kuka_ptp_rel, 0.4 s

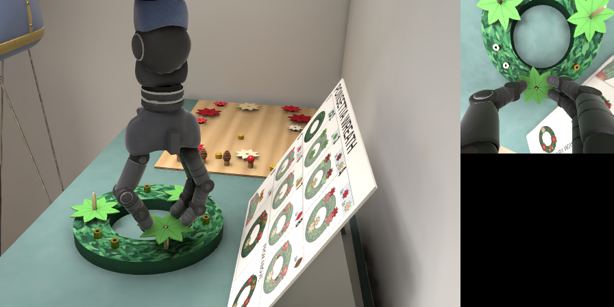R joints 105 68 -120 109 -73 -1 97, 645 -516 82, 0 0 -100, 84 54 0, 36, tips 0 -31 176, 15 26 177, -15 31 178. Torso joints 765. Base. Camera 798 -1172 476, -7 92 -40, 99 10 3

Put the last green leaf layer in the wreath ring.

PTP_REL {A1 -0.92, A2 -0.18, A3 -0.02, A4 -0.39, A5 0.75, A6 -0.45, A7 -0.20}
GRIP(21.6)
